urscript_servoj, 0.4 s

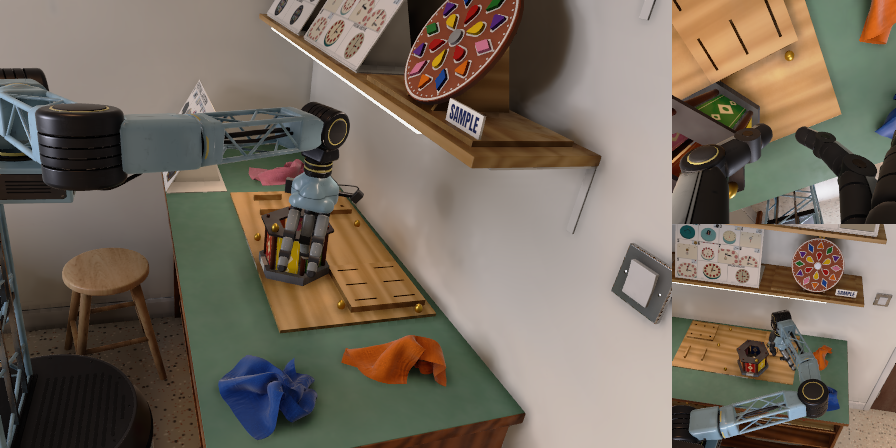R joints 73 82 88 103 98 -87 -34, 665 -261 153, -1 1 -100, -44 -90 0, 26, tips 0 -26 176, 30 125 157, 0 24 178, -30 124 157. Torso joints 565. Base. Camera 356 -1284 748, 30 84 -45, 95 -28 12
servoj([1.2677, 1.4324, 1.5427, 1.8061, 1.7075, -1.5147, -0.5876])
rq_move(211)
set_thumb([0.000, -0.026, 0.176])
set_index([0.030, 0.125, 0.157])
set_middle([0.000, 0.024, 0.178])
set_ring([-0.030, 0.124, 0.157])
set_torso([0.565])
set_base([0.000, 0.000, 0.0000])

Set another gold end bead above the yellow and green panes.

servoj([1.1736, 1.5142, 1.4784, 1.5929, 1.6236, -1.4802, -1.1086])
rq_move(210)
set_thumb([0.000, -0.027, 0.176])
set_index([0.030, 0.124, 0.158])
set_torso([0.566])
set_base([0.000, 0.000, -0.0003])
